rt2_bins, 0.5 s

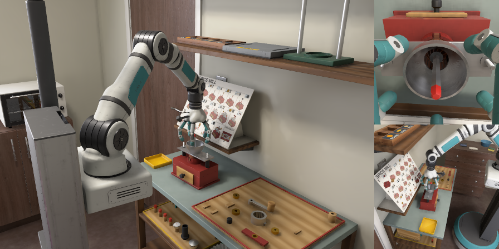R 575 329 212, 0 0 -100, 68 73 0, 104, tips 0 -60 146, 57 -18 147, 35 48 146, -35 49 147, -57 -19 146. Camera -193 -948 818, 46 82 -34, 87 -49 0

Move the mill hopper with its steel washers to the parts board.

0 128 128 106 128 128 128 86 128 128 128 128 128 128 128 128 128 128 128 128 128 128 128
